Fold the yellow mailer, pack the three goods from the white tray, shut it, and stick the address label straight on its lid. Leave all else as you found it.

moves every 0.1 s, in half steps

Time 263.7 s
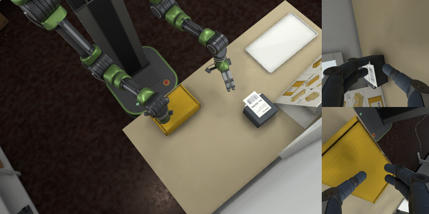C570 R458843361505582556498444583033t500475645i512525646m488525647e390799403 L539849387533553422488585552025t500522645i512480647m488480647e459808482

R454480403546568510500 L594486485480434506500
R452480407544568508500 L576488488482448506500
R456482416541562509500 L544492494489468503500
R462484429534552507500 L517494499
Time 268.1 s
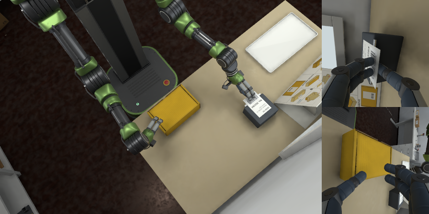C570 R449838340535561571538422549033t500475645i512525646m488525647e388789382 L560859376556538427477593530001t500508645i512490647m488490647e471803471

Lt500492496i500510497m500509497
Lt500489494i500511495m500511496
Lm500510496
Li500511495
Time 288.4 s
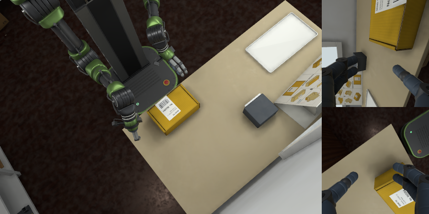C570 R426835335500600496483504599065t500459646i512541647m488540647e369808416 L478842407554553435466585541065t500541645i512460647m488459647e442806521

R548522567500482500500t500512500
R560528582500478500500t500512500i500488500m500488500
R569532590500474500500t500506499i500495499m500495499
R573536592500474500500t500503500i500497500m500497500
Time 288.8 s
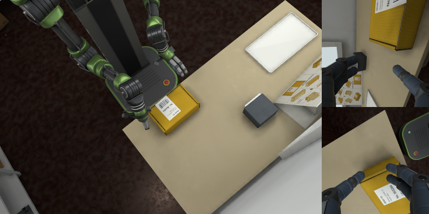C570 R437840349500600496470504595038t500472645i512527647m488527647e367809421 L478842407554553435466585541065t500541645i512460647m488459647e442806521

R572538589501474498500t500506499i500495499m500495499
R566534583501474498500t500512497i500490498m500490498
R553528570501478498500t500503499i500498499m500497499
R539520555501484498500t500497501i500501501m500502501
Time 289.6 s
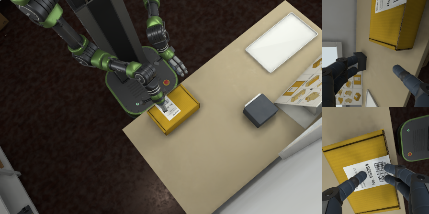C570 R452848368501600497451503587032t500475645i512525646m488524646e368809425 L478842407554553435466585541065t500541645i512460647m488459647e442806521

hold
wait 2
R499520502
R501540503
R501546503
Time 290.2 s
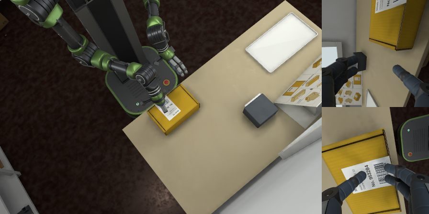C570 R452851368501600497451503587033t500474645i512525646m488524646e367809425 L478842407554553435466585541065t500541645i512460647m488459647e442806521

R499538502
R499532502
R496530502
R497530501m500501501
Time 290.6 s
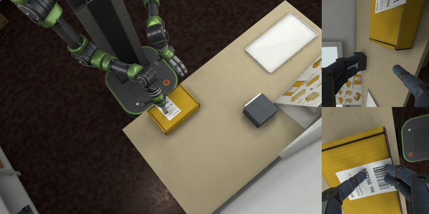C570 R452855369502600497451503587032t500474645i512524645m488523645e367809425 L478842407554553435466585541065t500541645i512460647m488459647e442806521

R498526499i500501502m500502502
R498508499t500503500i500502502m500502502
R502490501t500506499i500499501m500499501
R513486510t500509497i500497500m500497500
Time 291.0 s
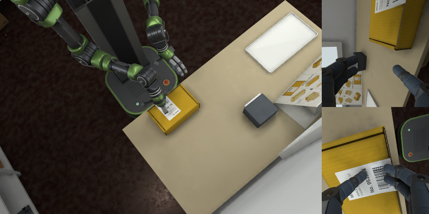C570 R452855369501600498451503587030t500476645i512523645m488523646e367809425 L478842407554553435466585541065t500541645i512460647m488459647e442806521

R526484523t500498500i500502501m500502501
R534484533t500495501i500502501
R532490532
R522506521
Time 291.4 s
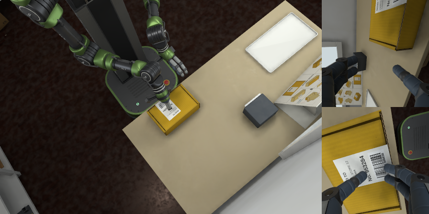C570 R458853373501600497451503587032t500475645i512524646m488524646e370809424 L478842407554553435466585541065t500541645i512460647m488459647e442806521

R511522509
R502532501
R497532501
R496532502
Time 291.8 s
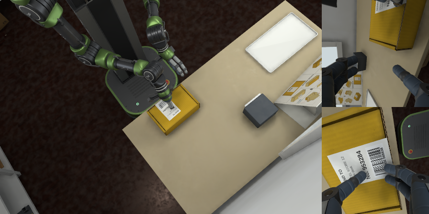C570 R459855374502600497451503587032t500474645i512524645m488524645e371808424 L478842407554553435466585541065t500541645i512460647m488459647e442806521

R497526501i500501502
R498508499
R498490496i500503503m500503503
R500476486i500504503
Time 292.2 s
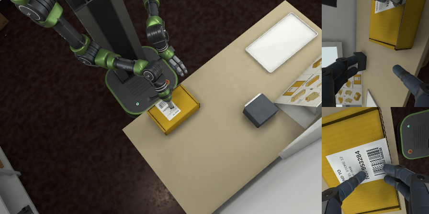C570 R459855374501600498451503587032t500474645i512523646m488523646e371808424 L478842407554553435466585541065t500541645i512460647m488459647e442806521

R496464476m500503502
R496454469i500501500m500499500
R496454469i500499499m500499499
R498468477
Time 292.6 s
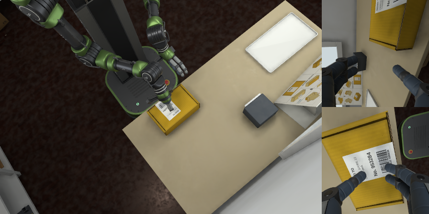C570 R459848369502600497451503587034t500474645i512526647m488525647e373808423 L478842407554553435466585541065t500541645i512460647m488459647e442806521

hold
hold
hold
hold
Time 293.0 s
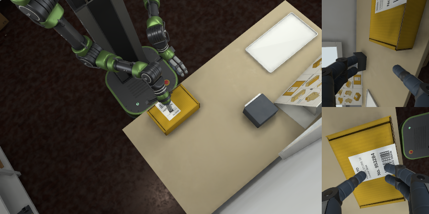C570 R459846368501600497451503587034t500474645i512525647m488525647e374808422 L478842407554553435466585541065t500541645i512460647m488459647e442806521

R508504521495494497500
R519512542491488495500
R528518562488482493500
R531520568487480490500
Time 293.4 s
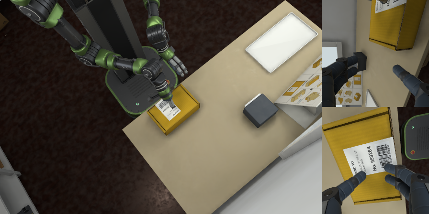C570 R462848373504600493446508584034t500474645i512525647m488525647e371808424 L478842407554553435466585541065t500541645i512460647m488459647e442806521

R528518565487482490500
R525518555489484491500
R516520536
R506522518497494498500
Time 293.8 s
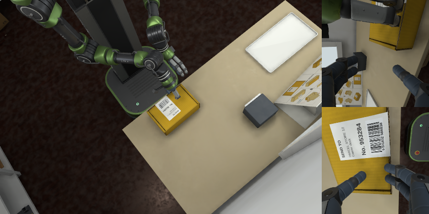C570 R467852383510599487439517577034t500474645i512525647m488525647e368809427 L478842407554553435466585541065t500541645i512460647m488459647e442806521

R501522506
R499520502
R497512501
R496508502
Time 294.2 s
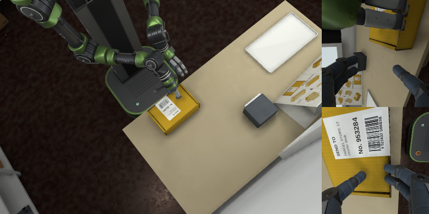C570 R468855384511598486438517576032t500474645i512524646m488524646e368809427 L478842407554553435466585541065t500541645i512460647m488459647e442806521

R495508504
R494506506i500502501m500502501
R492506505
R491506506i500504502m500504502
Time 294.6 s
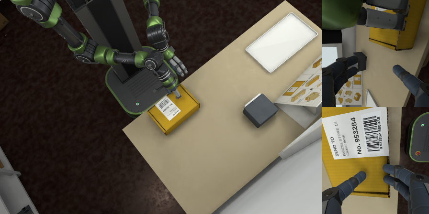C570 R467855384511598486438517576030t500474645i512521645m488521645e367809428 L478842407554553435466585541065t500541645i512460647m488459647e442806521

Ri500505502m500505502
Ri500506502m500506502
Ri500507502m500507502
Ri500508502m500508502
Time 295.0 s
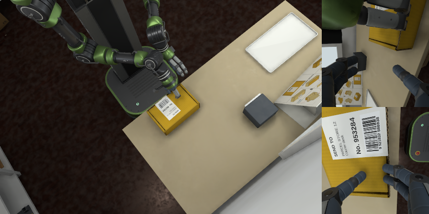C570 R467855385511598486438517576030t500474645i512521646m488521646e367809428 L478842407554553435466585541065t500541645i512460647m488459647e442806521

hold
Ri500508502m500508502
Ri500508502m500508502
hold
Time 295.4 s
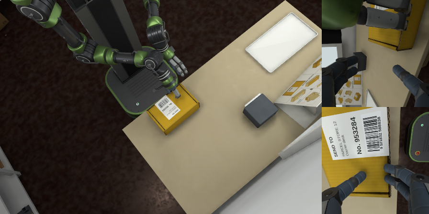C570 R467855385511598486438517576033t500474645i512524646m488524646e367809428 L478842407554553435466585541065t500541645i512460647m488459647e442806521

hold
Ri500507502m500507502
hold
hold
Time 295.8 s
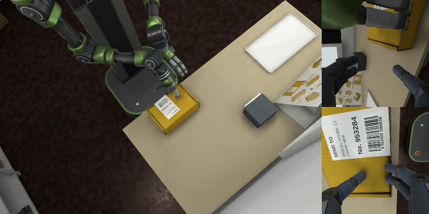C570 R467854385511599487438517576034t500474645i512526647m488526647e367809428 L478842407554553435466585541065t500541645i512460647m488459647e442806521

R498510499502500501500
R499512497505500503500i500505501m500505501
R499514497509500508500
R499518497514500511500i500504501m500504501
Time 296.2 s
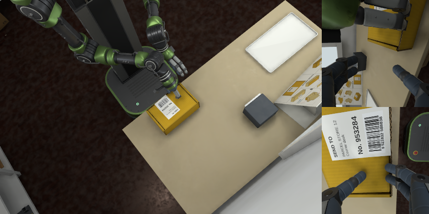C570 R467855384509599490437514577035t500474645i512526647m488526647e369809427 L478842407554553435466585541065t500541645i512460647m488459647e442806521

R499520497515500514500
R498522499517500515500
R497524501517502515500
R496524502517502515500
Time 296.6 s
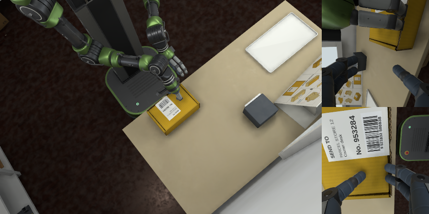C570 R468856384501600499437501578035t500474645i512526647m488526647e375808424 L478842407554553435466585541065t500541645i512460647m488459647e442806521

R493524503514500511500t500499501i500502501m500502501
Rt500502501i500496499m500496499
Rt500505500i500492498m500492498
R490526508t500507499i500491497m500491497
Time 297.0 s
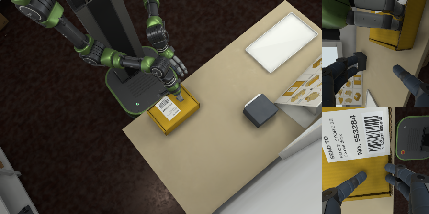C570 R469855383498600503437496577032t500475644i512524647m488524647e377807423 L478842407554553435466585541065t500541645i512460647m488459647e442806521

R490526508t500499502i500501500m500501500
Ri500503501m500503501
Rt500497503m500504501
R490524508t500497503
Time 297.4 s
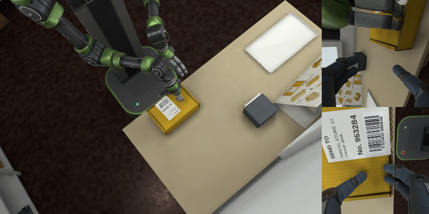C570 R469856383498600503437497578031t500476644i512523647m488523647e377807423 L478842407554553435466585541065t500541645i512460647m488459647e442806521

R491520506t500497503i500501500
R493514503
R494506501506500506500t500498503
R497500498t500498503
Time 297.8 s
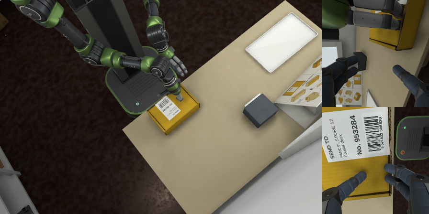C570 R468855383498600503437496577033t500475645i512524647m488524647e378807423 L478842407554553435466585541065t500541645i512460647m488459647e442806521

R494492491504502505500
R487486483502504501500
R477484469497510498500
R467488463491518495500t500500499
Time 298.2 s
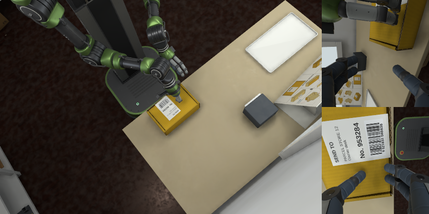C570 R467853380497600504439495579034t500473648i512525647m488524647e377807423 L478842407554553435466585541065t500541645i512460647m488459647e442806521

R461494460488524493500t500501498 L496498502
R460498461488524493500
R472510473491518495500
R485522486
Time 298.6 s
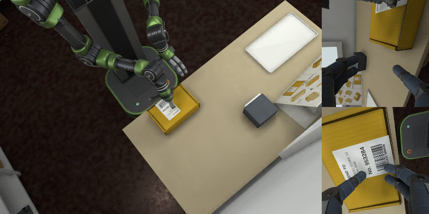C570 R460853373501600498450503587033t500474646i512525647m488524647e372808424 L478842407554553435466585541065t500541645i512460647m488459647e442806521

R497532498
R500532500
R499526502
R498524503
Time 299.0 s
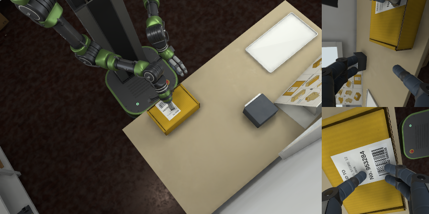C570 R460855373502600496452504587033t500475645i512525646m488525646e372808424 L478842407554553435466585541065t500541645i512460647m488459647e442806521

R499508502
R497490501
R486484492
R474482481
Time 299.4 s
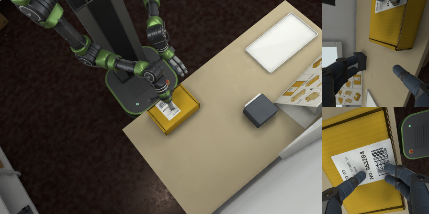C570 R460855372501600497452503587034t500474646i512525647m488525646e371808424 L478842407554553435466585541065t500541645i512460647m488459647e442806521

R464486475
R463490477
R473506483
R487520490
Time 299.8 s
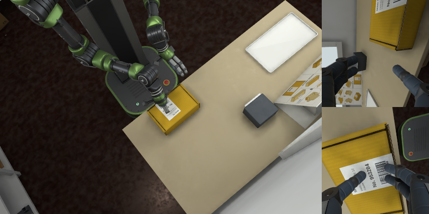C570 R454853368501600497452503587034t500474646i512525647m488525646e368809424 L478842407554553435466585541065t500541645i512460647m488459647e442806521

R497530498
R500532500
R498526503
R498524503
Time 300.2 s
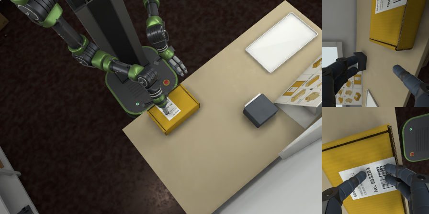C570 R454855367502600496452504587033t500474645i512525646m488525646e368809424 L478842407554553435466585541065t500541645i512460647m488459647e442806521

R499504502
R503482499i500501501m500501501
R509458496t500504499i500498500m500499500
R514440492t500501500i500500501m500500501
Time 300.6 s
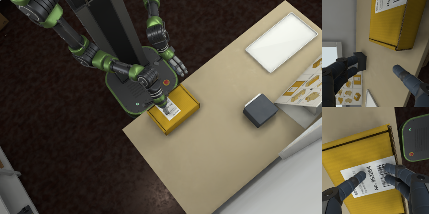C570 R454853367501600497452503587033t500474646i512525647m488525647e369809424 L478842407554553435466585541065t500541645i512460647m488459647e442806521

R509452496i500499500m500500501
R503476499i500501500m500501500
Rt500499500
R500498500
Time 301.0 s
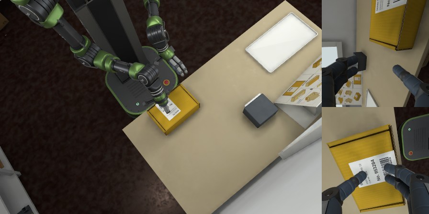C570 R456847366501600497452503587033t500475646i512524647m488525647e371808423 L478842407554553435466585541065t500541645i512460647m488459647e442806521

hold
hold
hold
R493486496500502500500t500492500i500508500m500507500
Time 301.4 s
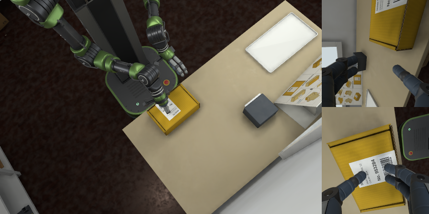C570 R456847366501600497452503587033t500474645i512525647m488525647e371808423 L478842407554553435466585541065t500541645i512460647m488459647e442806521

R485476486500506500500t500484500i500516500m500516500
R467470466500512500500
R448472447500518500500m500510500
R429470425500524500500
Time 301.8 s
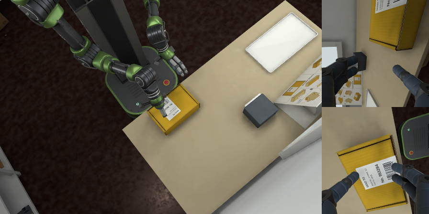C570 R451842361501600497457503590062t500460645i512539647m488539647e371808422 L478842407554553435466585541065t500541645i512460647m488459647e442806521

R416466411500530500500
R408462405499532502500
R410464409499530502500
R422468424499526502500
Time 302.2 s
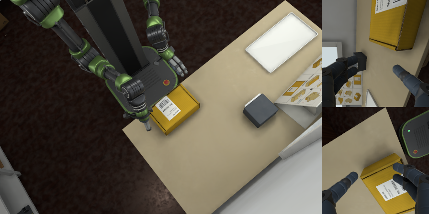C570 R436836344501600497475503597065t500459645i512540647m488540647e370808418 L478842407554553435466585541065t500541645i512460647m488459647e442806521

R440476442498520499500
R464484466498512499500
hold
R497496498499502502500
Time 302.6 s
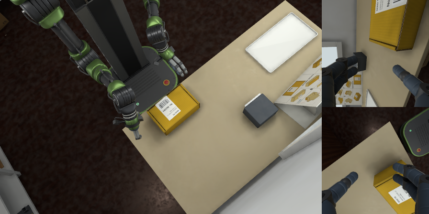C570 R428833336501600497484503599065t500459645i512540647m488540647e370807415 L478842407554553435466585541065t500541645i512460647m488459647e442806521

hold
hold
R499500502
hold
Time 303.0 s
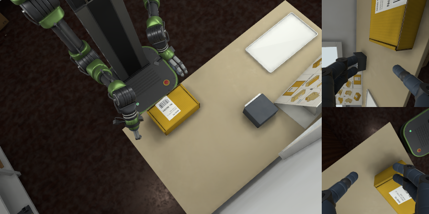C570 R428833336500600497484503599065t500459645i512540647m488540647e370807415 L478842407554553435466585541065t500541645i512460647m488459647e442806521

hold
hold
hold
hold
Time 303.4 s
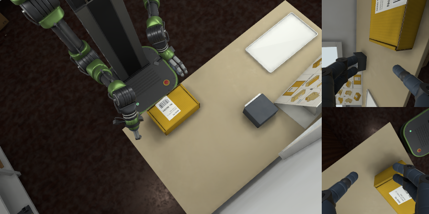C570 R428833336500600497484503599065t500459645i512540647m488540647e370807415 L478842407554553435466585541065t500541645i512460647m488459647e442806521

hold
hold
hold
hold
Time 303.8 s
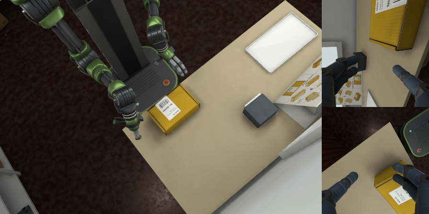C570 R428833336500600497484503599065t500459645i512540647m488540647e370807415 L478842407554553435466585541065t500541645i512460647m488459647e442806521

done
